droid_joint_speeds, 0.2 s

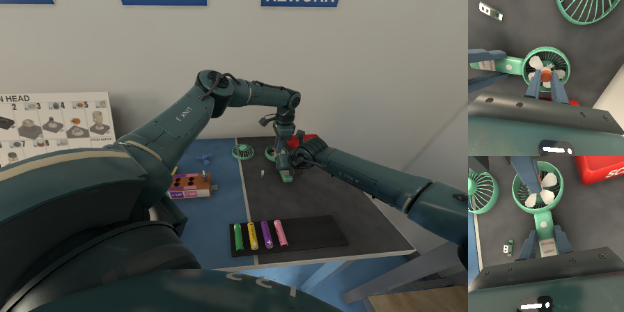R joints 86 -13 -104 56 -103 46 -149, 553 214 21, 39 42 -82, 73 -68 0, 33. L joints 101 26 -125 49 118 -75 150, 617 283 46, -1 0 -100, 72 69 0, 20. Torso joints 322. Base. Head 42 39. Camera 92 57 441, 57 52 -63, 67 -74 0

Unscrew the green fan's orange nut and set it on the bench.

[0.00, 0.00, 0.00, 0.00, 0.00, 0.00, 0.00, 0.99, -0.02, -0.01, 0.02, -0.06, 0.03, -0.03, -0.02, 1.00, 0.000, 0.000, 0.000, 0.00, 0.00, 0.00]
